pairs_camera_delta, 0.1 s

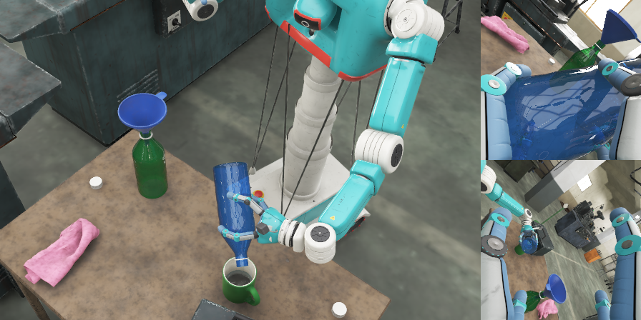R -78 -452 1247, 32 78 -54, -92 12 -36, 126, tips 0 -73 123, 72 0 123, 0 72 123, -72 0 123. L -17 126 1192, -89 -26 38, -6 -76 -65, 98, tips 0 59 123, 50 0 123, 0 -53 124, -61 0 123. Camera 1167, 5 -64 -76

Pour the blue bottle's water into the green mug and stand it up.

R: position x=+0 y=+0 z=+0 | L: position x=-2 y=-2 z=+11 rotation rx=-7.1 ry=-0.5 rz=-0.7 grip=-15 thumb thumb_x=+0 thumb_y=-16 thumb_z=+0 index index_x=-20 index_y=+0 index_z=-2 middle middle_x=+0 middle_y=+15 middle_z=+0 ring ring_x=+29 ring_y=+0 ring_z=-1
